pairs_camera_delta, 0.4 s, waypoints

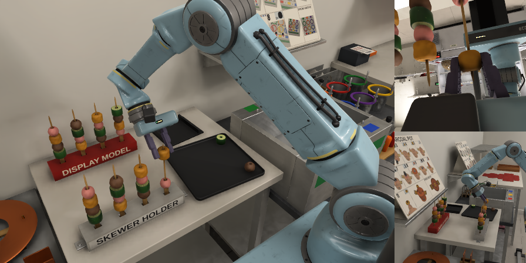R -96 53 783, 37 93 0, 82 -32 48, 28. Base. Camera 669, 0 -82 -57

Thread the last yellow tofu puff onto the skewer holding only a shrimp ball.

position x=+0 y=+55 z=+40 rotation rx=+0.3 ry=+0.5 rz=+0.2 grip=-2
